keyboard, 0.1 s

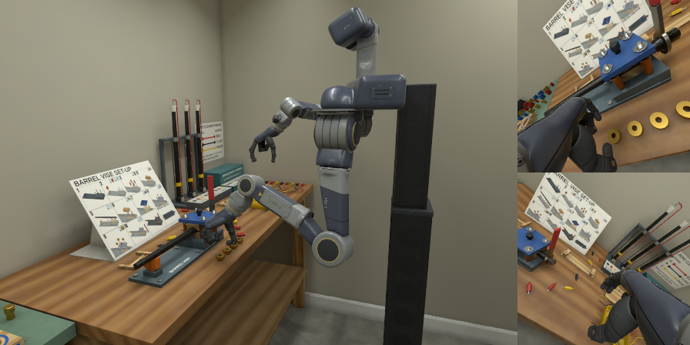R 16 226 1398, 0 100 0, -93 0 37, 69, tips 15 5 125, 24 89 126, 6 89 126, -10 40 66, -21 39 59. L -135 450 1034, 0 100 0, 98 0 -17, 27, tips 16 -18 106, 16 -77 108, 7 -43 74, -10 -40 66, -22 -39 59. Base. Camera 501, 0 20 98, 100 2 0

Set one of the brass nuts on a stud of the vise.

L> f6
